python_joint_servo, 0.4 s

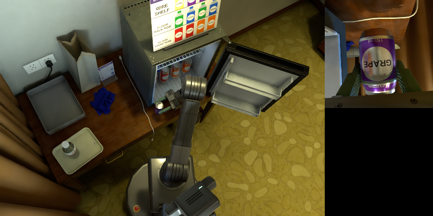R joints 11 49 88 51 91 -145, 437 59 872, -32 85 -41, -93 -36 0, 52. Torso joints 399. Base. Camera -166 204 2343, 38 -10 -92, -6 -99 9
arm.servo_j([0.195, 0.859, 1.535, 0.882, 1.594, -2.532])
arm.gripper.move(0.052)
torso.move(0.399)
base.move(0.000, 0.000, 0.000)

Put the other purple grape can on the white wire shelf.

arm.servo_j([0.508, 0.546, 1.768, 1.046, 1.486, -2.359])
arm.gripper.move(0.046)
